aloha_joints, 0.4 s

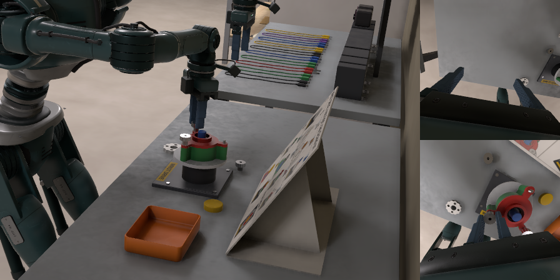R joints 92 13 -96 94 -88 85 -140, 420 13 957, -1 -1 -100, 66 -75 0, 25. L joints 112 66 -102 101 -80 97 -145, 440 352 1063, 0 0 -100, 0 -100 0, 110. Torso joints 407. Base. Camera 841 -1533 1540, -22 90 -37, 96 27 8
[1.961, 1.155, -1.781, 1.765, -1.389, 1.685, -2.536, 1.00, 1.614, 0.221, -1.674, 1.641, -1.528, 1.483, -2.450, 0.23, 0.407, 0.000, 0.000, 0.000]

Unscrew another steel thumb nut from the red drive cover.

[1.960, 1.155, -1.782, 1.766, -1.390, 1.684, -2.536, 1.00, 1.605, 0.225, -1.664, 1.640, -1.533, 1.487, -2.866, 0.32, 0.407, 0.000, 0.000, 0.000]
